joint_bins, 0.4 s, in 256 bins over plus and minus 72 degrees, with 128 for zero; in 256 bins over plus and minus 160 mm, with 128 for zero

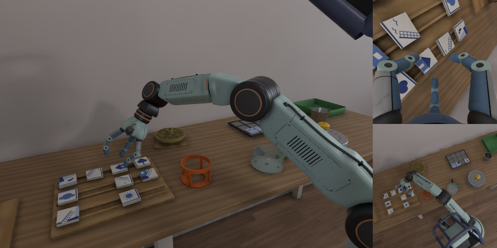R joints -4 34 55 36 63 -14, 694 178 849, 25 55 -80, 96 -1 29, 70, tips 0 -43 147, 37 21 146, -38 22 146. Torso joints 27. Base. Camera 54 561 1260, 60 -70 -39, -77 -64 -2

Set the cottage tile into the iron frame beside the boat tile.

126 128 131 127 124 127 128 128 128 128 128 128 128 128 128 128 128 128 128 128
